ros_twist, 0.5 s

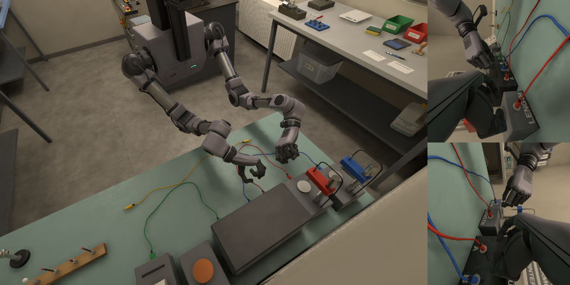R 720 -94 97, 74 -15 -66, 33 93 16, 9, tips 15 29 108, 22 63 110, 5 43 74, -11 40 66, -27 38 59. L 745 75 98, 78 -15 -61, 7 99 -15, 9, tips 15 -29 108, 22 -63 109, 5 -43 74, -11 -40 66, -27 -37 59. Base. Camera 939 -423 815, -52 34 -78, 60 80 -5

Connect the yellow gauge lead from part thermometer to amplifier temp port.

right_twist: {linear: {x: -0.001, y: -0.001, z: 0.000}, angular: {x: 0.00, y: 0.00, z: 0.00}}
right_gripper: {position: 0.010}
right_thumb: {thumb_x: 0.000, thumb_y: 0.000, thumb_z: 0.000}
right_index: {index_x: 0.000, index_y: 0.000, index_z: 0.000}
right_middle: {middle_x: 0.000, middle_y: 0.000, middle_z: 0.000}
right_ring: {ring_x: 0.000, ring_y: 0.000, ring_z: 0.000}
right_little: {little_x: 0.000, little_y: 0.000, little_z: 0.000}
left_twist: {linear: {x: -0.001, y: 0.000, z: 0.002}, angular: {x: 0.00, y: 0.00, z: 0.00}}
left_gripper: {position: 0.009}
left_thumb: {thumb_x: 0.000, thumb_y: 0.000, thumb_z: 0.000}
left_index: {index_x: 0.000, index_y: 0.000, index_z: 0.000}
left_middle: {middle_x: 0.000, middle_y: 0.000, middle_z: 0.000}
left_ring: {ring_x: 0.000, ring_y: 0.000, ring_z: 0.000}
left_little: {little_x: 0.000, little_y: 0.000, little_z: 0.000}
cmd_vel: {linear: {x: -0.012, y: -0.010}, angular: {z: -0.007}}
